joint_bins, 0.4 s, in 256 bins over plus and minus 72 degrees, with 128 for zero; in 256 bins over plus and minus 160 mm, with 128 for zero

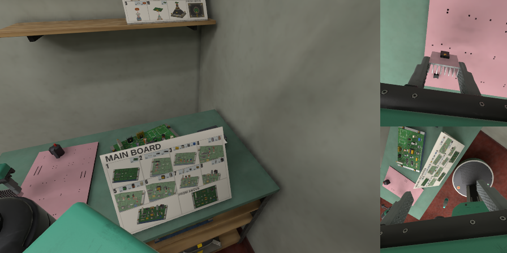R joints 146 5 -95 61 -38 103 -111, 459 76 1498, 8 18 -98, -4 -98 -19, 110. L joints 89 133 -107 102 86 -73 12, 102 757 881, 0 1 -100, 68 -73 -1, 47. Torso joints 642. Base. Camera 127 42 1443, 68 35 -65, 45 -89 0

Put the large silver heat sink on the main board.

128 128 128 128 128 128 128 255 125 118 143 136 132 116 168 85 129 128 128 128
